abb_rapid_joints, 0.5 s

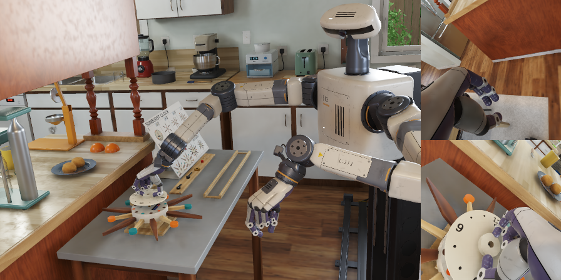R joints 87 39 -109 75 51 -62 90, 701 -308 910, 3 0 -100, 82 -57 3, 19, tips 17 23 107, 17 70 108, 6 45 63, -10 43 56, -22 42 51. L joints 61 68 -61 127 52 -77 57, 499 269 1016, 0 0 -100, -100 0 0, 17, tips 15 -31 125, 23 -63 126, 7 -63 125, -10 -41 66, -22 -39 59. Torso joints 731. Base. Camera 906 1236 1593, -27 -91 -30, -95 30 -8
T_ROB_R: MoveAbsJ [87.3,38.6,-108.8,75.4,51.4,-62.1,89.7], vmax, fine, tool0;
T_ROB_R: g_MoveTo 19.4;
T_ROB_R: Set_thumb [17.1,22.8,106.7];
T_ROB_R: Set_index [16.9,69.6,107.8];
T_ROB_R: Set_middle [6.2,44.7,62.9];
T_ROB_R: Set_ring [-10.0,43.0,55.8];
T_ROB_R: Set_little [-22.0,42.0,50.9];
T_ROB_L: MoveAbsJ [61.0,68.3,-60.9,127.1,52.0,-76.8,57.2], vmax, fine, tool0;
T_ROB_L: g_MoveTo 17.3;
T_ROB_L: Set_thumb [14.7,-30.7,124.7];
T_ROB_L: Set_index [23.3,-63.0,125.6];
T_ROB_L: Set_middle [6.7,-63.0,125.0];
T_ROB_L: Set_ring [-10.0,-40.7,65.5];
T_ROB_L: Set_little [-21.7,-39.0,59.2];
Set_torso [730.9];
Set_base [0.0,0.0,0.0];

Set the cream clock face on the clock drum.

T_ROB_R: MoveAbsJ [86.9,37.9,-110.4,74.5,51.2,-60.6,90.9], vmax, fine, tool0;
T_ROB_R: g_MoveTo 4.0;
T_ROB_R: Set_thumb [16.7,29.9,103.9];
T_ROB_R: Set_index [18.1,61.6,105.2];
T_ROB_R: Set_middle [6.2,44.7,62.8];
T_ROB_R: Set_ring [-10.1,43.2,55.7];
T_ROB_R: Set_little [-21.6,42.0,50.8];
T_ROB_L: Set_middle [6.7,-62.8,124.9];
T_ROB_L: Set_ring [-10.0,-40.7,65.7];
T_ROB_L: Set_little [-21.5,-39.0,59.2];
Set_base [-0.1,-0.1,0.0];
